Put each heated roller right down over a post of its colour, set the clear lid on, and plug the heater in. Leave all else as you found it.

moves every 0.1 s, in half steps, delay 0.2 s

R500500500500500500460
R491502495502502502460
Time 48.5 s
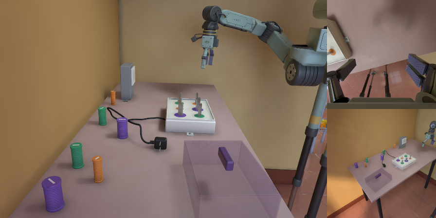C521 R555555551497600498534503594120e640514582

R473502488503504506460
R447506475509506511460
R420508463512508518460e443492488
R403510454515510522460e421512489
R398510452515512524460e417512485
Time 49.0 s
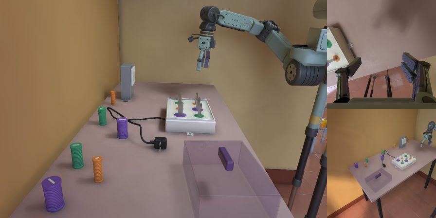C521 R547556548491600503537501593095e636513581

R398510450515514524464e410516478
R398508450517514527500e409516471
R396510449517512527500e412508464
R396510451515512526500
R396510451515512526500e414512452
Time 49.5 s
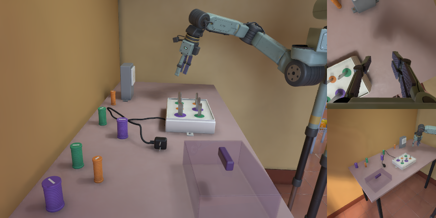C521 R520559535472594519547497588050e613516575

R394510449517512527500e408524447
R396512449517512525500e413520440
R394510449517512527500
R396508449517512527500
R396508449517512527500
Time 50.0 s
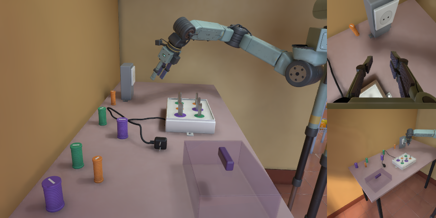C521 R493562522456583535557496582046e590519562

R398510452515512526500
R393512453515512526500
R402518466513510522500
R415526484512508518500
R439526504507504511500
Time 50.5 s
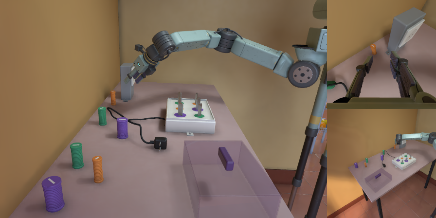C521 R466564510445566551567499574046e571522539

R462524513
R482516516502500502500
hold
hold
hold
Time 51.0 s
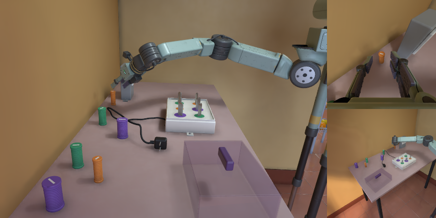C521 R454570511443561555569499572046e564529528

hold
R500502500
R498514502
R495528505
R486540516
R474546527
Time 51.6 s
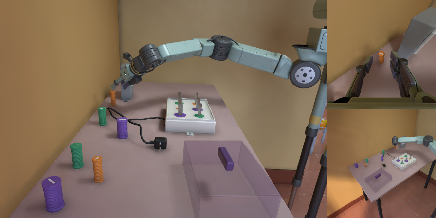C521 R454571511442560555569500572046e564530528

R465546534
R465538532
R475524523
R486516514500500500472
R493508507
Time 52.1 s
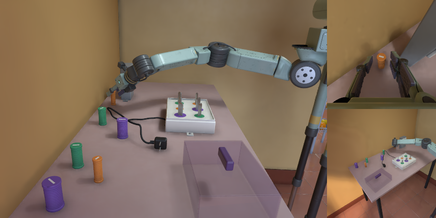C521 R447582518443561555569499572046e562537526

R495504505
hold
hold
hold
hold
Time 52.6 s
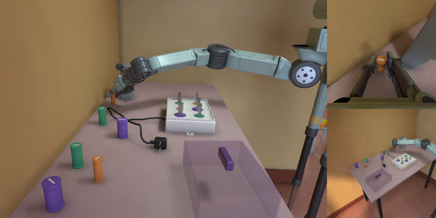C521 R445584520443561555569499572023e562539525

hold
R500500500500500500494
hold
hold
R500482500
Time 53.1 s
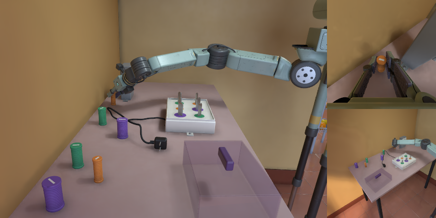C521 R445584520443561555569499572022e562539525

R500458498
R504424499500498500500
R509404495500494500500
R526408487498482500500
R544424476500470500500
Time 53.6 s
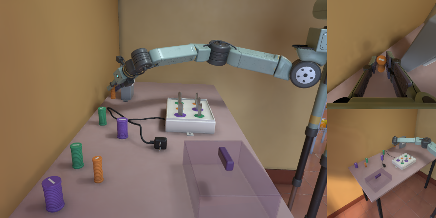C521 R446573520442560555568499573022e562535525

R556450471500462500500
R559468468500460500500
R559482468500460500500
R561488466500460500500
R561490466498460498500
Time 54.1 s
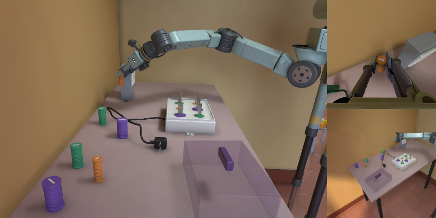C521 R458558513429560536545500589022e573522543

R559492468498460498500
R559490466500458498500
R561492466500458500500e555496552
R561490466498458500500
R561492466498458500500
